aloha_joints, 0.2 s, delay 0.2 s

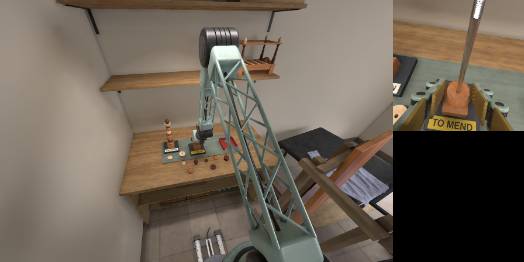R joints 0 55 118 -1 -33 0, 904 -3 142, 64 0 -77, 0 -100 0, 56. Torso joints 334. Base. Camera 64 191 934, 76 -17 -63, -22 -98 0
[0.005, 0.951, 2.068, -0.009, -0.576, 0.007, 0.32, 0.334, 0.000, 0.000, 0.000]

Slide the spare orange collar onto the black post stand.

[0.005, 1.011, 2.053, -0.008, -0.624, 0.006, 0.41, 0.334, 0.000, 0.000, 0.000]
